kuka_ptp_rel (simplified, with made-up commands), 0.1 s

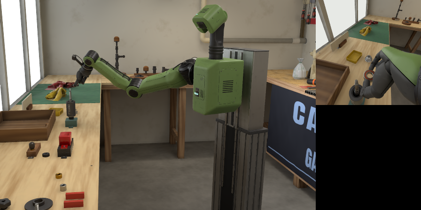R joints 51 51 73 -101 85, 534 -652 223, 43 -15 -89, -34 -94 -1, 16, tips 18 24 107, 17 66 108, 7 44 67, -10 42 59. Torso joints 659. Base. Camera 982 1304 565, -43 -87 -22, -90 44 1

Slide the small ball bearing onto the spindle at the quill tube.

PTP_REL {A1 0.95, A2 -0.48, A3 -1.12, A4 0.91, A5 -1.35}
GRIP(13.0)
